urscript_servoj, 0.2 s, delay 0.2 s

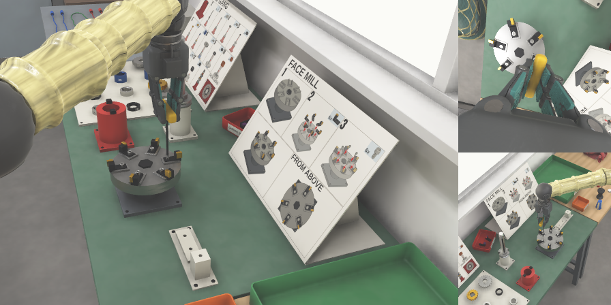R joints 118 23 74 79 116 91 -40, 827 -33 214, 0 0 -100, 100 4 0, 17. Torso joints 478. Camera 570 -916 700, 35 76 -54, 92 -39 5
servoj([2.0538, 0.4037, 1.2908, 1.3842, 2.0172, 1.5834, -0.6931])
rq_move(217)
set_torso([0.478])

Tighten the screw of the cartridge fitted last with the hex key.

servoj([1.9960, 0.4169, 1.3821, 1.3854, 1.9522, 1.6334, -1.5080])
rq_move(254)
